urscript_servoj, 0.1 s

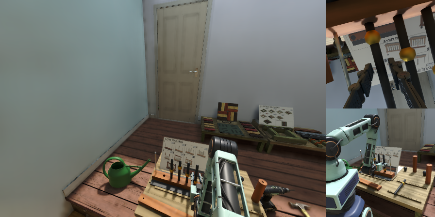R joints 27 70 7 129 -4 -94 -8, 543 -176 347, 92 -31 -24, 32 95 1, 36. Torso joints 459. Base. Camera 13 124 1066, 93 -11 -34, -12 -99 0
servoj([0.4745, 1.2241, 0.1175, 2.2496, -0.0771, -1.6478, -0.1331])
rq_move(188)
set_torso([0.459])
set_base([0.000, 0.000, 0.0000])

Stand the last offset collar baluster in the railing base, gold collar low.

servoj([0.4750, 1.2223, 0.1169, 2.2539, -0.0780, -1.6508, -0.1328])
set_base([0.000, 0.000, 0.0005])
